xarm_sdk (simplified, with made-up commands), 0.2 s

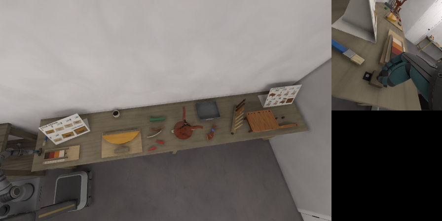R 457 60 816, 18 -5 -98, -27 -96 0, 18, tips 13 22 105, 18 53 106, 3 53 105. Base. Camera 11 -1272 2521, 39 -7 -92, -15 -99 1
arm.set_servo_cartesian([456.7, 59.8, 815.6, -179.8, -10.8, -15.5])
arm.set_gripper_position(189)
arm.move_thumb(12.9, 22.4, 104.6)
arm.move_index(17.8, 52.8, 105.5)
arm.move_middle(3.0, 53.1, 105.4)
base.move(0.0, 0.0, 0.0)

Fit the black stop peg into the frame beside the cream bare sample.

arm.set_servo_cartesian([457.2, 59.7, 818.2, -179.8, -10.8, -15.5])
arm.set_gripper_position(23)
arm.move_thumb(13.8, 31.6, 101.8)
arm.move_index(17.8, 48.8, 103.6)
arm.move_middle(3.1, 49.2, 103.9)
base.move(0.0, -0.1, 0.0)
